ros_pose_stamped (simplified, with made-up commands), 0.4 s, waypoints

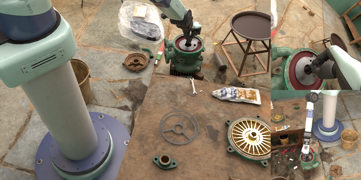R 713 75 334, 5 -5 -100, 94 35 3, 0, tips 15 44 124, 24 50 125, 6 50 125, -10 41 62, -21 40 56. Camera -54 -648 1187, 32 55 -77, 82 -57 -6
pose: {position: {x: 0.7135, y: 0.0747, z: 0.3336}, orientation: {x: 0.570, y: 0.821, z: -0.006, w: 0.033}}
gripper: {position: 0.0000}
thumb: {thumb_x: 0.0151, thumb_y: 0.0438, thumb_z: 0.1238}
index: {index_x: 0.0237, index_y: 0.0503, index_z: 0.1255}
middle: {middle_x: 0.0058, middle_y: 0.0501, middle_z: 0.1248}
ring: {ring_x: -0.0096, ring_y: 0.0407, ring_z: 0.0619}
little: {little_x: -0.0213, little_y: 0.0395, little_z: 0.0561}

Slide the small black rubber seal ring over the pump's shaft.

pose: {position: {x: 0.7134, y: 0.0755, z: 0.3316}, orientation: {x: 0.575, y: 0.817, z: -0.004, w: 0.032}}
thumb: {thumb_x: 0.0149, thumb_y: 0.0453, thumb_z: 0.1230}
index: {index_x: 0.0227, index_y: 0.0483, index_z: 0.1244}
middle: {middle_x: 0.0058, middle_y: 0.0490, middle_z: 0.1238}
ring: {ring_x: -0.0096, ring_y: 0.0417, ring_z: 0.0593}
little: {little_x: -0.0214, little_y: 0.0410, little_z: 0.0536}
